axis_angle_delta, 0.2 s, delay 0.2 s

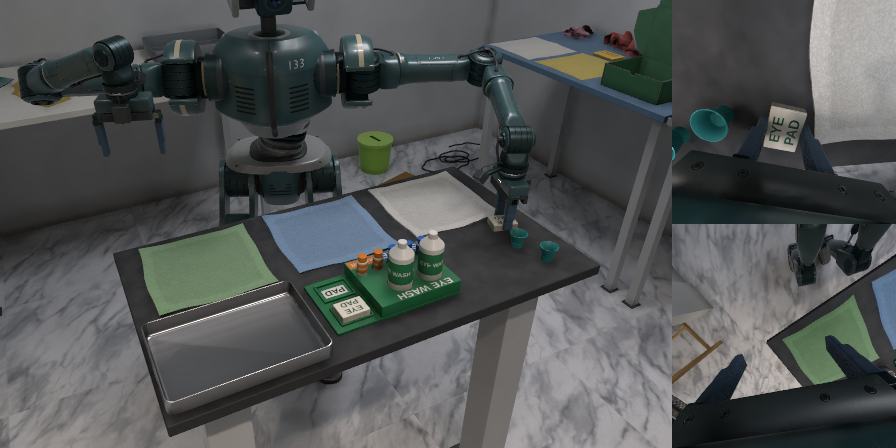R 289 -301 1025, 0 1 -100, 0 100 1, 110. L 334 537 821, -1 0 -100, -100 -5 1, 44. Base. Camera 1494 45 1575, -84 6 -54, 8 100 -1

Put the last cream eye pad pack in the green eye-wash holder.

left position: 0.7 -1.6 4.8; rotation: 0.06 0.09 0.99 0.9; gripper: 4.0
